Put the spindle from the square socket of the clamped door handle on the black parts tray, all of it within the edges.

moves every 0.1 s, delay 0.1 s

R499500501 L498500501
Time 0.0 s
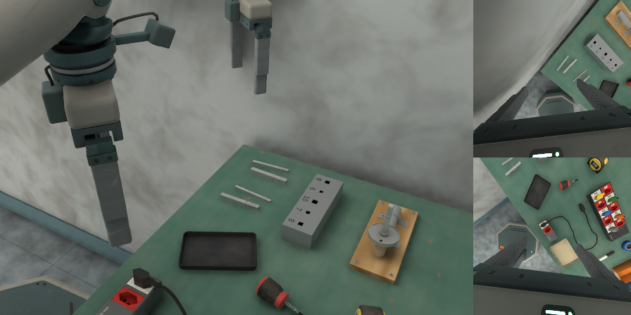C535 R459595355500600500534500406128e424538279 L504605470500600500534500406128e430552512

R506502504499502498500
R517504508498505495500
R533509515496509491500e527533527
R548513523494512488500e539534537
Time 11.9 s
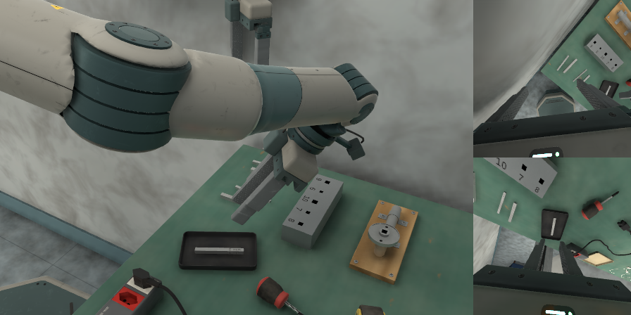C535 R498630392443582502497500400038e471548342 L504605470500600500534500406128e430552512

hold
hold
hold
hold
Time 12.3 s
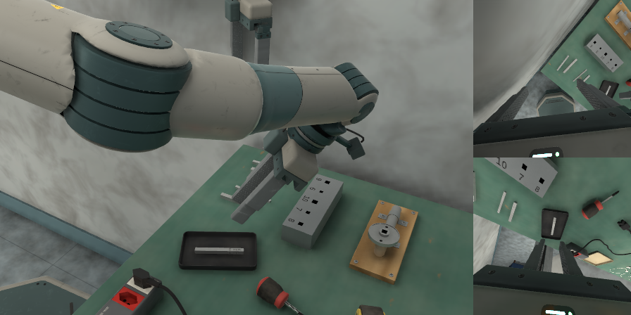C535 R497630392443582502497500400038e471548342 L504605470500600500534500406128e430552512

hold
hold
hold
hold
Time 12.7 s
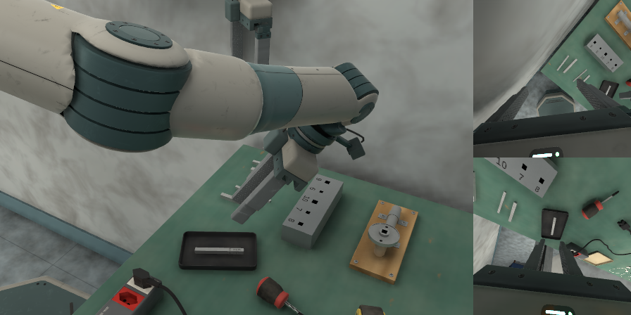C535 R497630392443582502497500400038e471548342 L504605470500600500534500406128e430552512

hold
hold
hold
hold
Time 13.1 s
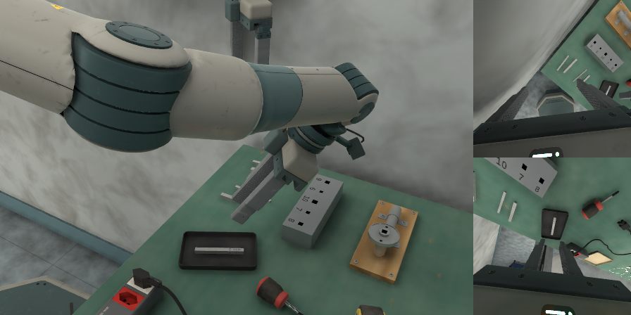C535 R497630392443582502497500400038e471548342 L504605470500600500534500406128e430552512

done
